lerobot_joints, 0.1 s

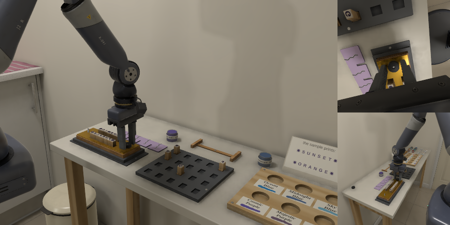R joints 10 44 101 -1 34 70, 452 -71 47, 0 -1 -100, -98 -19 0, 33. Torso joints 547. Camera -95 -801 493, 66 66 -36, 71 -70 1
{"j1.pos": 10.0, "j2.pos": 44.1, "j3.pos": 101.4, "j4.pos": -0.7, "j5.pos": 34.5, "j6.pos": 69.9, "grip.pos": 30, "t1.pos": 546.7}

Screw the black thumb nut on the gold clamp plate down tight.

{"j1.pos": 10.1, "j2.pos": 44.0, "j3.pos": 101.5, "j4.pos": -0.6, "j5.pos": 34.3, "j6.pos": 42.2, "grip.pos": 30, "t1.pos": 546.7}
